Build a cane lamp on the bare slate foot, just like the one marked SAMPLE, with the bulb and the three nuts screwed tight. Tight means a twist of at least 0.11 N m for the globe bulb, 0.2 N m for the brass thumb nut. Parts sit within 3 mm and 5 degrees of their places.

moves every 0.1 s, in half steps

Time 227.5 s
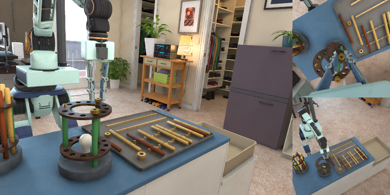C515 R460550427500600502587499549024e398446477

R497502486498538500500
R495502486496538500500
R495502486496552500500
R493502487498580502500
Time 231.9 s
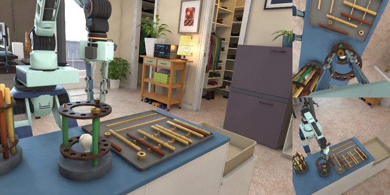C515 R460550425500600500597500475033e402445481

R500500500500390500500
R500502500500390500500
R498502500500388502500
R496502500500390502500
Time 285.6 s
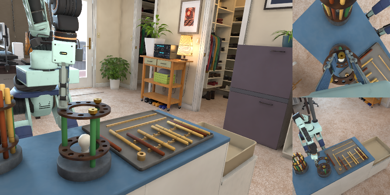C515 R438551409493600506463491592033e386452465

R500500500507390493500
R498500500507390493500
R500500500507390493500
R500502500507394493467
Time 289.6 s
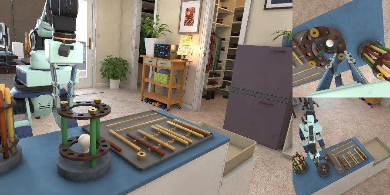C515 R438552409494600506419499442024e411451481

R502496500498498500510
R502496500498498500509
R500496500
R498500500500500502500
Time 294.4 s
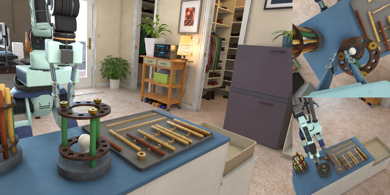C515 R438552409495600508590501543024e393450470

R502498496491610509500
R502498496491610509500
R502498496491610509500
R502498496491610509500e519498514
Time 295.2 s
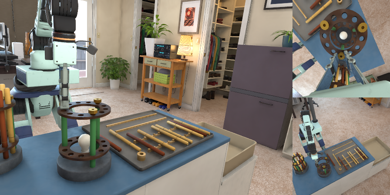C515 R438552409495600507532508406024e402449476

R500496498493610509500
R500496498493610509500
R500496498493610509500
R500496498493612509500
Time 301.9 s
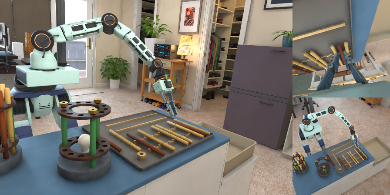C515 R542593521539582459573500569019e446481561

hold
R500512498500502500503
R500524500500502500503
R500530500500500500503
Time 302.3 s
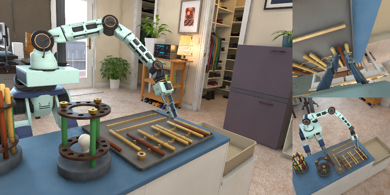C515 R542596521538582458573500568022e446483562

R500528500
R500524500
R500522500
R500520500
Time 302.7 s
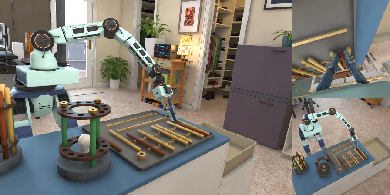C515 R542601521538582458573500568022e447487562

R500518500
R500512500
hold
hold
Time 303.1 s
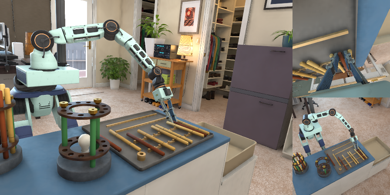C515 R542603521539582458573500568022e448489562

R500500500500500500478
hold
hold
hold
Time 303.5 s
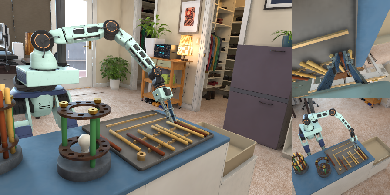C515 R542603521539582458573500568015e448489562

hold
hold
R500480500
R498454498
R493418493500498502500
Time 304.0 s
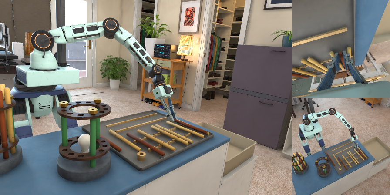C515 R542600521539582458573500568014e447485562

R487394483501496506500
R473386466501492514500
R464392451500488520500
R452400436500484526500
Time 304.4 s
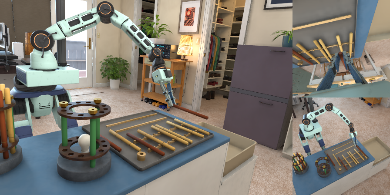C515 R537575514534585461568506573014e441465553

R444414427501480530500
R437426417501478534500
R432434411501476536500
R430436408501474538500
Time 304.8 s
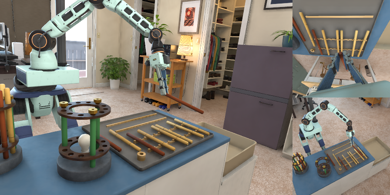C515 R523557497519592466552520583014e434451535

R430438410501476538500
R430436410501476538500
R430436410501476538500
R430436408501474538500
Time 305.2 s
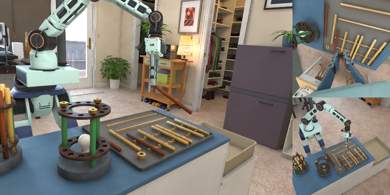C515 R508543477500595469528530591014e429446522

R432436409501474538500
R432436411501476536500
R430436410501476536500
R430436410499474538500
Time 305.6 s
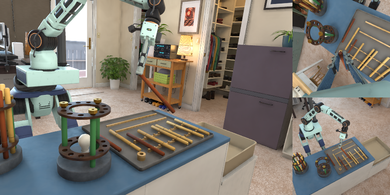C515 R493529457480593468500532595014e427447512

R432438411499474538500
R432434409499476538500
R430434410501476536500
R430436410501474536500
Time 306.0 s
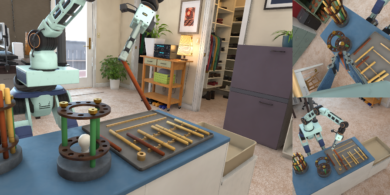C515 R479515438462585464474528592014e427450505

R432434409499474536500
R434434411499474536500
R432434411501474538500
R432434409499474538500
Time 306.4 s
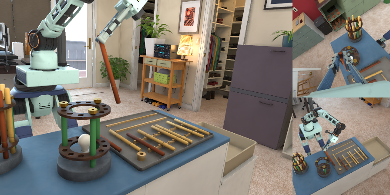C515 R464500418448573456450516585014e427453498

R434442409499474536500
R439476417501476532500
R448514430500480528500
R470536458500486518500
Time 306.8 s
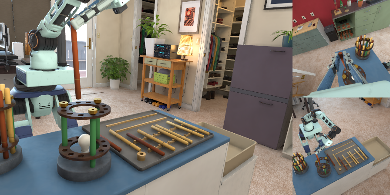C515 R450494399441560446434501575014e424453493

R491544487
R502530500
hold
hold
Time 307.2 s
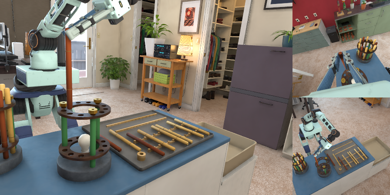C515 R449500397440558444432499573014e424453494

R498500500500500500500
hold
hold
hold
R502502500
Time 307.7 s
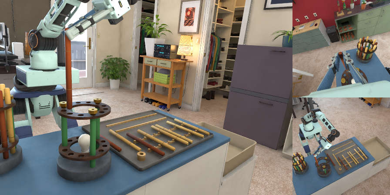C515 R449500397440558444432500573014e424453494

R500508500
R500512502
R500510502
R500510500
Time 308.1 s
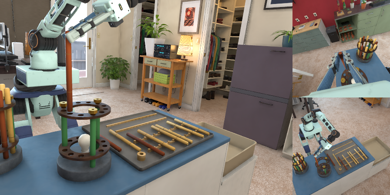C515 R449503398440558444431500573014e424453494

R500512500
R500512500
R500512500
R500512500
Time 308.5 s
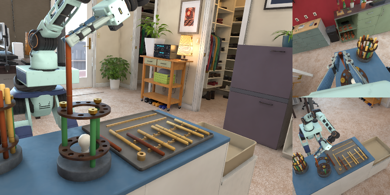C515 R449505397440558444432500573014e425453494

R500508500
R500504500
hold
hold
hold
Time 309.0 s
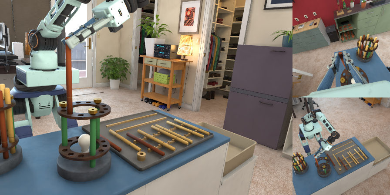C515 R449506397440558444432500573014e425453494

R500512500
R500532500
R502556498
R502578498
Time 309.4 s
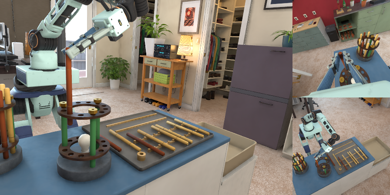C515 R449515397440558444432500573014e426455493

R502590498502500502500
R502592498
R500578498
R500560500
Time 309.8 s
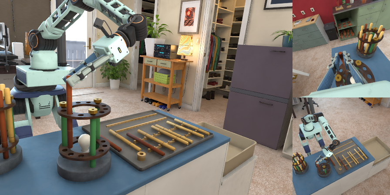C515 R449534397439558445432498573014e430461491

R500544500
R500536500
R500538500
R500546500
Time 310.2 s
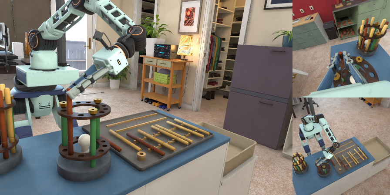C515 R449543397440558445432498573014e432465490

R500542500
R500526500
R500512500
hold
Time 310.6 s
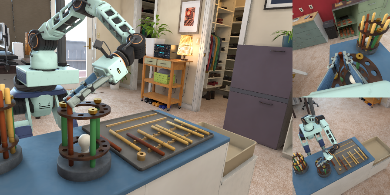C515 R449548397440558445432498573014e433468489

hold
R500500500500500500510
R500500500500500500507
hold
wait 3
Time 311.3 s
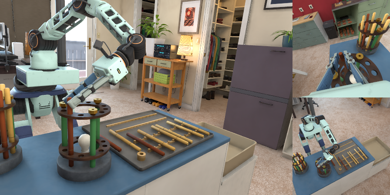C515 R449548397440558445432498573022e433468489

hold
hold
R511488509
R526476524
R546466546500502496500
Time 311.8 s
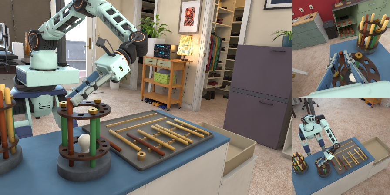C515 R452545399440558445432498573022e433467491

R562464563499506492506
R571476578498514482500
R574496588500520472500
R572516594499526464500
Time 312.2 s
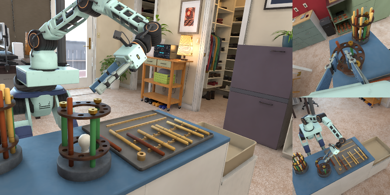C515 R466540416443566450439508579028e436466497

R566530595499530460500
R566538595498532458500
R566538595498532458500
R566538593498530456500
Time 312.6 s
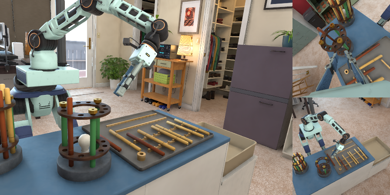C515 R481548437455580461464524590028e437464503

R568538595498530456500
R566536593498532456500
R568538595500532456500
R566536595500530456500
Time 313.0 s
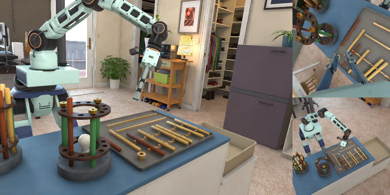C515 R496556458476592468497532595028e436458510

R568536593498530456500
R568536595498532456500
R568536593498532456500
R566536593498532456500
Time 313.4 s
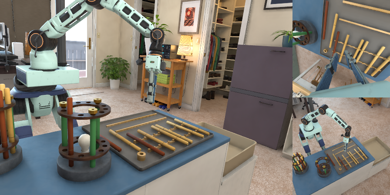C515 R511564479499595469530530591028e436455521

R566536595498530456500
R566534593498530456500
R568536595498532456500
R566540593498530456500
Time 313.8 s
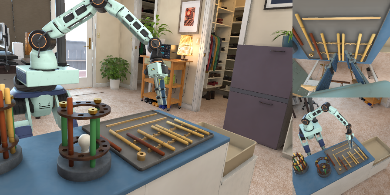C515 R525572500522591465558516580028e439458538

R564546587498528458500
R550566570497522468500
R534580547498516478500
R518572523499508486500
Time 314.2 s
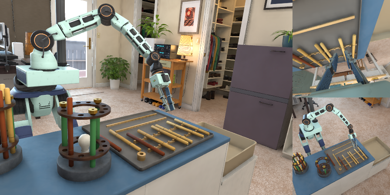C515 R535584515536584459572503569028e443472558

R507550507499502494500
R500526500
hold
hold
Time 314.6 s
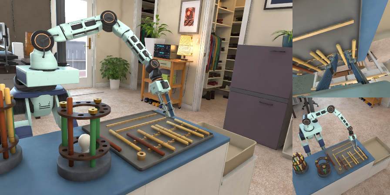C515 R537593516538582458574500567028e445478561

hold
hold
R498512496500498500500
R496524494500496500500
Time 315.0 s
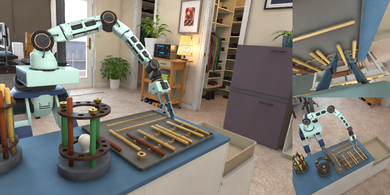C515 R536595516539582459573500568028e445478561

R496534496500496502500
R498536498
R500534500500498500500
R500528500
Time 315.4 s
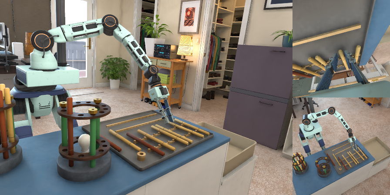C515 R536601515539583459572500569028e447483561

R500516502
R500506500
hold
R500500500500500500472
hold
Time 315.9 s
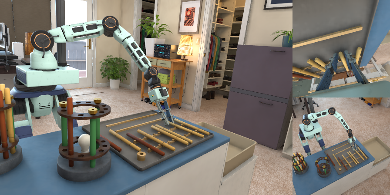C515 R536603515539583459572500569027e447484561

hold
hold
hold
hold
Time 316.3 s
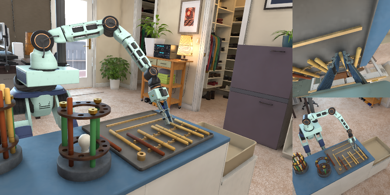C515 R536603516539583459572500569014e447484561

hold
hold
R500482500
R498458498
R493426491498496504500
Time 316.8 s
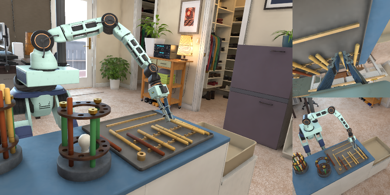C515 R536599516539582459572500570014e446481561

R484406477497492510500
R470400458496486518500
R459408439494478527500
R449420424493474533500
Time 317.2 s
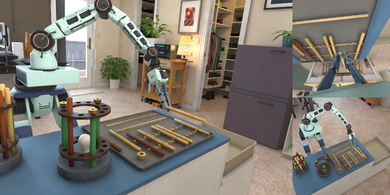C515 R529576505532586461560513579014e440462550

R445428416491470537500
R443432415491468537500
R441432415491468537500
R441432415491470537500
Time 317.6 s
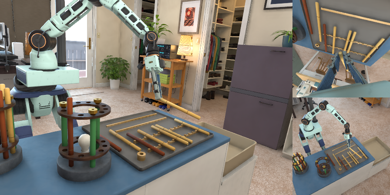C515 R518563489519590461537530588014e433450532

R443432417491470537500
R443430415491468539500
R443430417491468537500
R443430417491470537500
